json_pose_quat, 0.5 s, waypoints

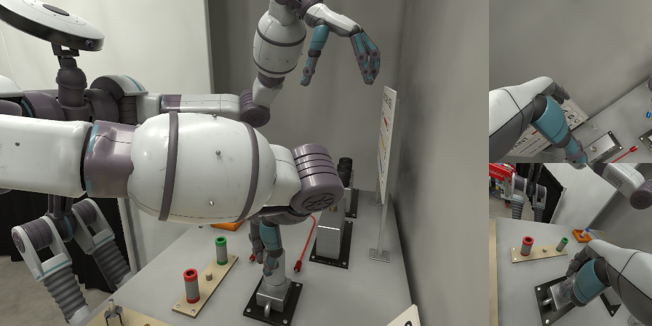R 739 -36 967, -1 -1 -100, -73 68 0, 24, tips 31 39 151, 30 78 152, 6 89 155. L 818 203 1334, 0 0 -100, -100 0 0, 119, tips 22 14 152, 30 -130 154, 6 -130 154. Base. Camera 940 -488 1334, -46 84 -29, 88 47 -4
{"right": {"position": [0.739, -0.036, 0.967], "rotation": [0.006, 0.401, -0.916, 0.002], "gripper": 0.024, "thumb": [0.031, 0.039, 0.151], "index": [0.030, 0.078, 0.152], "middle": [0.006, 0.089, 0.155]}, "left": {"position": [0.818, 0.203, 1.334], "rotation": [0.001, -0.707, 0.708, 0.001], "gripper": 0.119, "thumb": [0.022, 0.014, 0.152], "index": [0.030, -0.130, 0.154], "middle": [0.006, -0.130, 0.154]}, "base": [0.000, 0.000, 0.000]}

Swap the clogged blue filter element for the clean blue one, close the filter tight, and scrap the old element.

{"right": {"position": [0.745, -0.030, 0.971], "rotation": [-0.003, 0.406, -0.914, 0.001], "gripper": 0.027, "thumb": [0.031, 0.038, 0.151], "index": [0.030, 0.079, 0.153], "middle": [0.006, 0.090, 0.155]}, "left": {"position": [0.818, 0.204, 1.333], "rotation": [0.000, -0.707, 0.707, 0.000]}, "base": [0.000, 0.000, 0.001]}
